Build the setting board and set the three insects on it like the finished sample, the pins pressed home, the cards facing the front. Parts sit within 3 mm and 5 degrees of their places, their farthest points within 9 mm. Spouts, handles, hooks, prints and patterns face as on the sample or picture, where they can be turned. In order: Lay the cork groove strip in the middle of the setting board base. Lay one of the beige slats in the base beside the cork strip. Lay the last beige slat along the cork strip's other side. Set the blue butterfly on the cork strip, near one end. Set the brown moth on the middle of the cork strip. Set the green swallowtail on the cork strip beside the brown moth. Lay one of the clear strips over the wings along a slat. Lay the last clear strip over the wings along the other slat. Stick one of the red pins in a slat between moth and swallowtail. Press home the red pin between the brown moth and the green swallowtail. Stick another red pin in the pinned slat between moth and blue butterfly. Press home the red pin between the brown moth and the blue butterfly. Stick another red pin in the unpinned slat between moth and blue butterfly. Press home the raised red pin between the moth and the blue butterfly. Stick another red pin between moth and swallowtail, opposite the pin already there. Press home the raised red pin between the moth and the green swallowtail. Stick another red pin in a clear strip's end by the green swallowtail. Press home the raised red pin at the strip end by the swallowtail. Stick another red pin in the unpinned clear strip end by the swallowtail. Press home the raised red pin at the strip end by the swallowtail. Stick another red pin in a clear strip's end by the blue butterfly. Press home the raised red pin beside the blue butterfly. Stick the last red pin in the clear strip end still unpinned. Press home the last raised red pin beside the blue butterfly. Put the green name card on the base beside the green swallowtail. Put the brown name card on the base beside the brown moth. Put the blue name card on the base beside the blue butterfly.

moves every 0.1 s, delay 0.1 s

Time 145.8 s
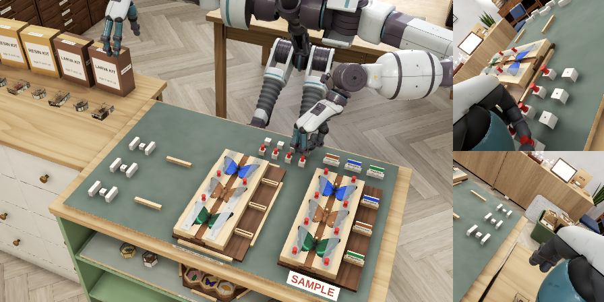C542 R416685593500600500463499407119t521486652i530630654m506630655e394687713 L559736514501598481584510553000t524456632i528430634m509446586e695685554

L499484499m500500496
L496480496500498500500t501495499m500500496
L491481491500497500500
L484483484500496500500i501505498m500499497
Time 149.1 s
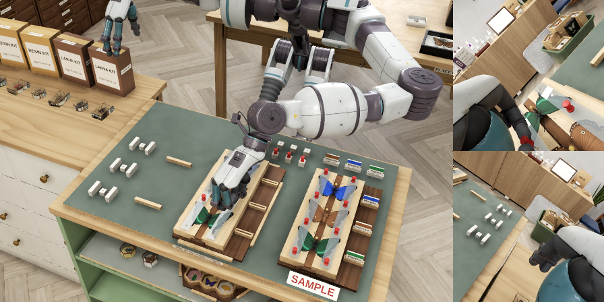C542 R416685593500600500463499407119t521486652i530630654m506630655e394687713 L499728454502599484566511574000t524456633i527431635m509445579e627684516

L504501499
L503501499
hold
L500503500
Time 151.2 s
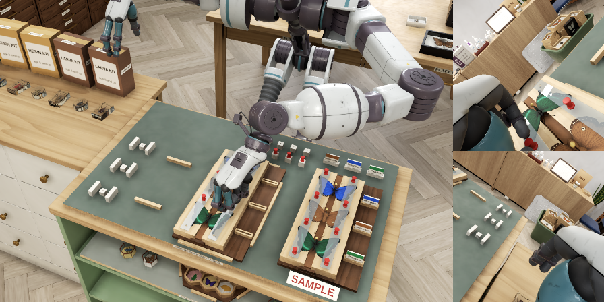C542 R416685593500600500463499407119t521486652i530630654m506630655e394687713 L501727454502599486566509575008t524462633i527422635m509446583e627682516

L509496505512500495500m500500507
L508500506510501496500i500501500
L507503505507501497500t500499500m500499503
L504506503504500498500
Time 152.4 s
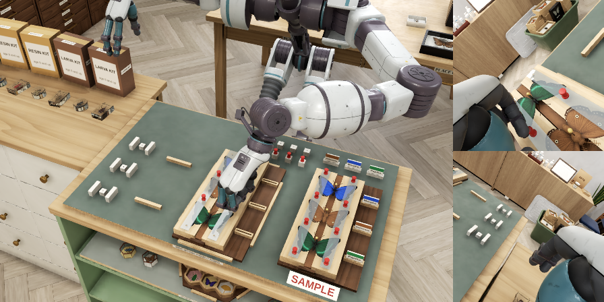C542 R416685593500600499463499407119t521486652i530630654m506630655e394687713 L504728457508600502566493575006t524461633i527424634m509446593e625682515

hold
L500508500i499495504
L500502500i499495505
L501496503501501499500i499494505
L503494511499503499500e509494502
L507494521497504500500e518494504
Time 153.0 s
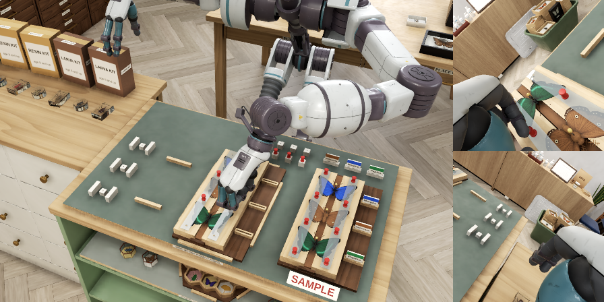C542 R416685593500600500463500407119t521486652i530630654m506630655e394687713 L505727458509600502567493574008t524461633i526420638m509446593e627681516

L511494534496505501500i500500499e527496506
L515495544496506501500i500503497e533500508
L518498552496506501500e536500510
L519499556496506501500i501503498e535500511
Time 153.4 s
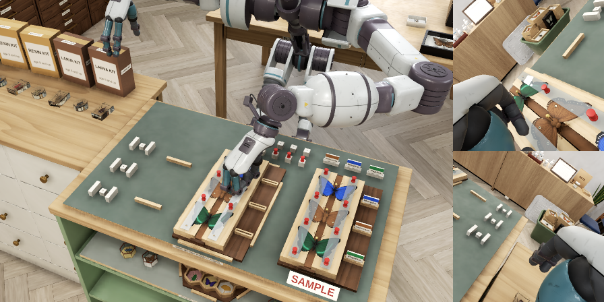C542 R416685593500600500463499407119t521486652i530630654m506630655e394687713 L510725472507600495572498569008t524461633i526420637m509446593e639681519

L519501558497506500500e533500511
L519502558497506500500e530502511
L519503557497506500500e527502511
L518506555497506501500e527503512
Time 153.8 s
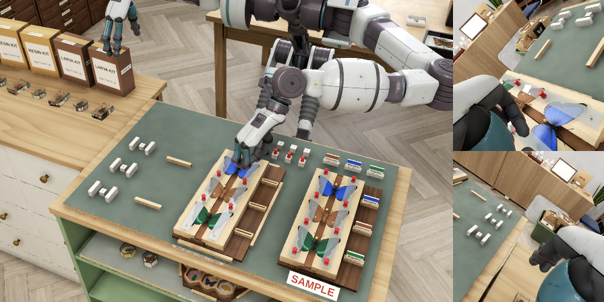C542 R416685593500600500463499407119t521486652i530630654m506630655e394687713 L518725495505599488578503563007t524461633i527422635m509446593e652681523

L515510547497506501500e521506510
L512512538496506501500e519505509
L509518526497505500500e513509506
L505518516498504500500e507509504
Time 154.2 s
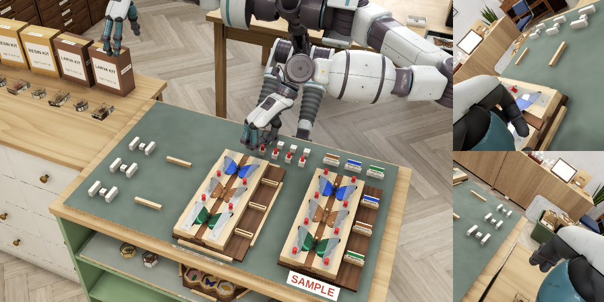C542 R416685593500600500463499407119t521486652i530630654m506630655e394687713 L524729513503598481583508556007t524461633i527422635m509446593e660683527

L502519507e505510502
L500515502500501500500
L500509500
L500504500
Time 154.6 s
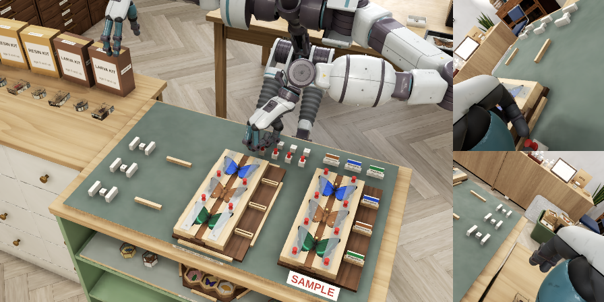C542 R416685593500600500463499407119t521486652i530630654m506630655e394687713 L525736516502598480584509553007t524461633i527422635m509446593e661687528

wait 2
Lt500498500i500504500
Lt500497500i500505500
Lt500496500i500505500
Lt500496500i501505500
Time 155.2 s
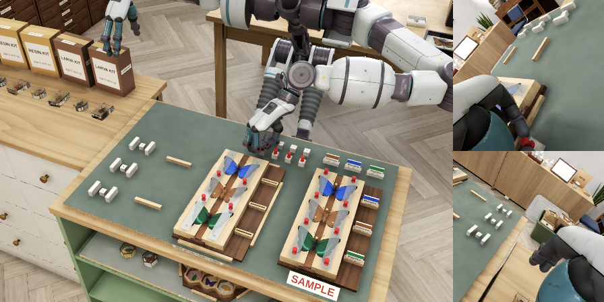C542 R416685593500600500463499407119t521486652i530630654m506630655e394687713 L524736516502598480584509553003t524459633i527426636m509446593e661687528

Li501505500
Lt500501500i500501500
Lt500499498i500502498m500500499
Lt500497497i500503497m500501496
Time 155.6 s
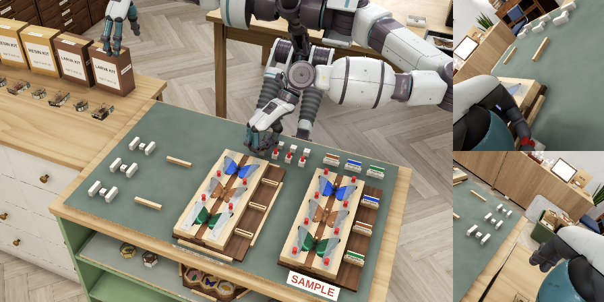C542 R416685593500600500463499407119t521486652i530630654m506630655e394687713 L524736516502598480584509553001t524458634i527429636m509446593e661687528

Lt501495497i501504497
Lm500500496
Lt501495499i501504499m500500496
Lm500500496
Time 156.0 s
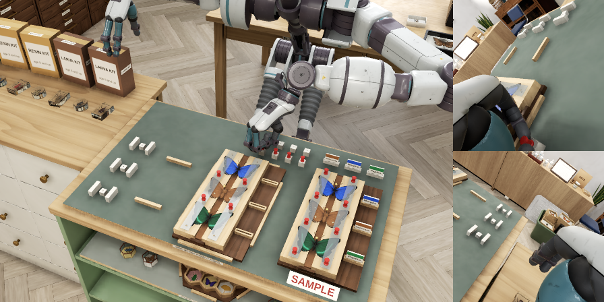C542 R416685593500600500463499407119t521486652i530630654m506630655e394687713 L524736516502598480584509553000t524457632i527430634m509446588e661687528

L500495500m500500496
L500487500i500505498m500500496
L499480498m500500496
L496476495500499500500
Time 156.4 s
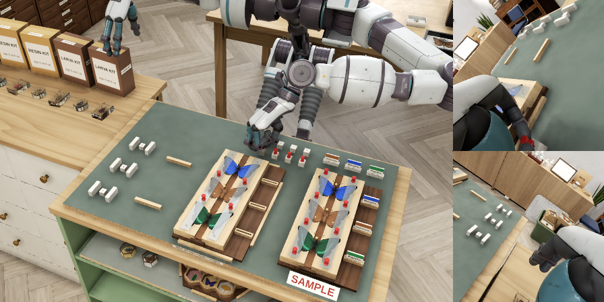C542 R416685592500600500463500407119t521486652i530630654m506630655e394687713 L525733516502598480584509553000t524456632i527430635m509446583e661685528

L492477489500497500500m500499497
L488480483500496500500e485488492
L484484475500496500500e481488491
L479486467500496500500m500499498e475492489
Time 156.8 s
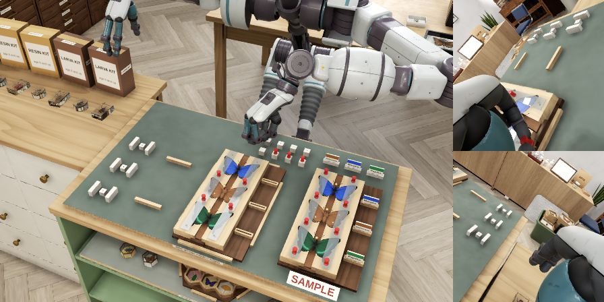C542 R416685593500600500463500407119t521486652i530630654m506630655e394687712 L521724510503598481582509557000t524456632i527430635m509445580e655681525

L474489460500495500500e472493488
L470494456500495500500
L468496452499496500500
L467499450499496500500e463501488
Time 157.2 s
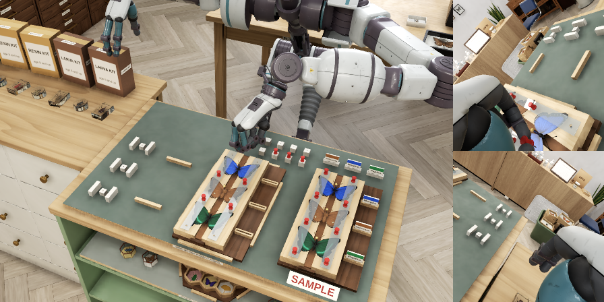C542 R416685593499600500463499407119t521486652i530630654m506630655e394687713 L510720494504598482578508562000t524456632i527430635m509444578e642679520

L467500450499496501500e461500489
L466500450498496501500e460501490
L466501450498496501500e458501491
L466500449499496501500e457500493
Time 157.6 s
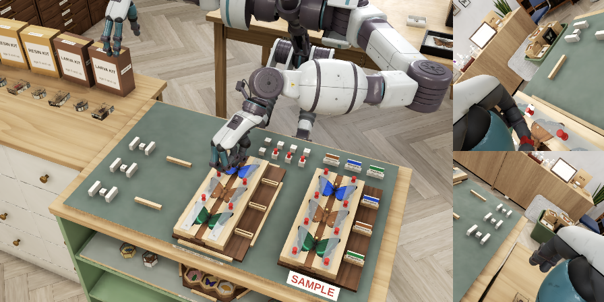C542 R416685593499600500463500407119t521486652i530630654m506630655e394687712 L496719474505598482575508566000t524456632i527430635m509444578e625679516

L467501450499496501500e457500495
L467502450498496501500e454501496
L468505452498496501500e455503498
L470507455498495501500e453504499
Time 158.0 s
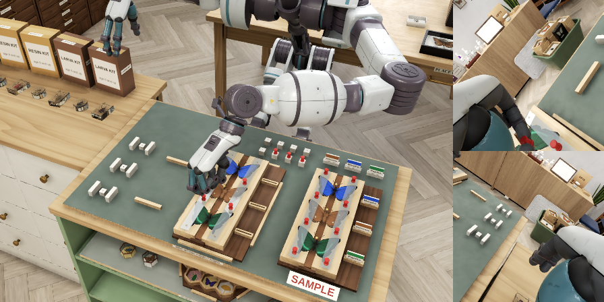C542 R416685593499600500463500407119t521486652i530630654m506630655e394687713 L482720454506598482571508570000t524456632i527430635m509444578e606679514

L476508463498496501500e459504500
L482511473498496500500
L490513483
L495514492
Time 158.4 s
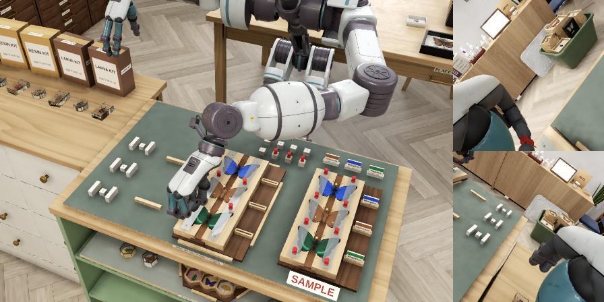C542 R416685593499600500463500407119t521486652i530630654m506630655e394687713 L473723440507598482566508574000t524456632i527430635m509444578e592681515

L500511497499500501500
L500505500
hold
hold
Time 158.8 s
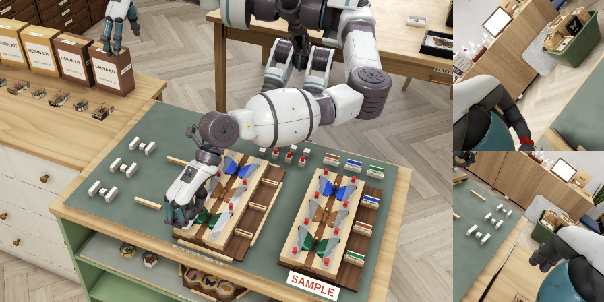C542 R416685592500600500463500407119t521486652i530630654m506630655e394687713 L473727439507598482566509574000t524456632i527430635m509444578e592682515

hold
L500501500501500500500
L499503501504500501500
L499503501504500501500
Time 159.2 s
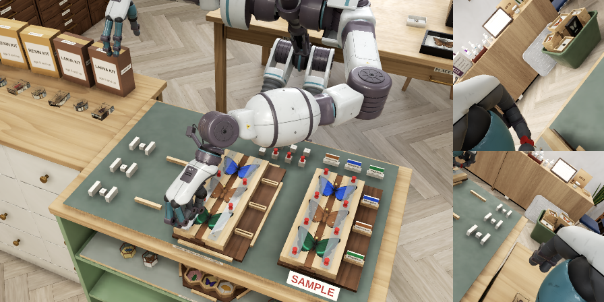C542 R416685593500600500463499407119t521486652i530630654m506630655e394687713 L472727439506598482566509574000t524456632i527430635m509444578e592683515

L499504500
L500504500
L501505500
L501505500
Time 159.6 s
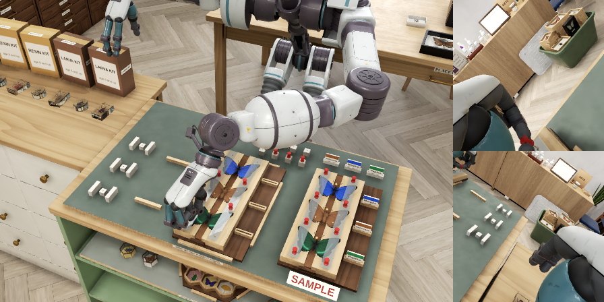C542 R416685593500600500463499407119t521486652i530630654m506630655e394687713 L472729439506599485566507575000t524456632i527430635m509444578e592684515

L501505499
L500505500
L500506500
L500506500501500500500
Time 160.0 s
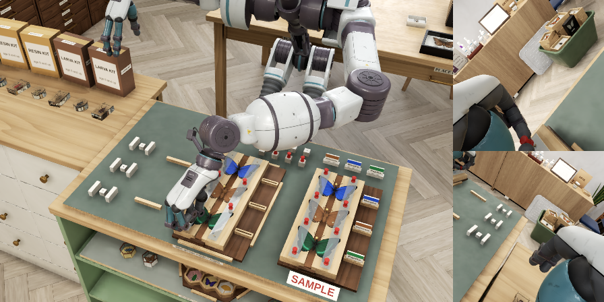C542 R416685593500600500463499407119t521486652i530630654m506630655e394687713 L472730439506599485566507575000t524456632i527430635m509444578e592685515

hold
hold
hold
L500501501t500498499i500502499
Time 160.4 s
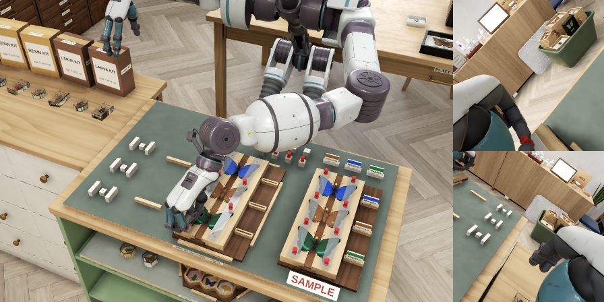C542 R416685593500600500463499407119t521486652i530630654m506630655e394687713 L472731439505599486566507575000t524456632i527430634m509444578e591685515

Lt500499500i500501500
Lt500501500i500499500
L500501500
Lt500502500i500499500
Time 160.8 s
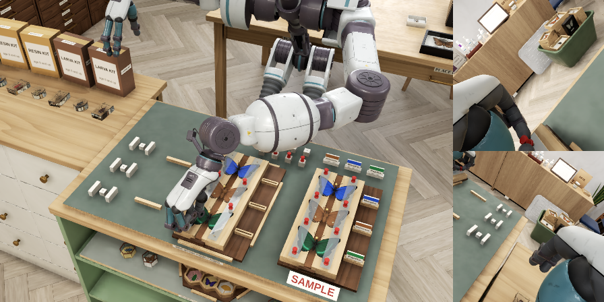C542 R416685593500600500463499407119t521486652i530630654m506630655e394687713 L472731439506599486566507575000t524457632i527429635m509444578e591685515

L500499500i500499500
L500492500t500505500i499495500
L501485500501500500500t500503500e500489500
L504483502506500498500t500502500i499497500
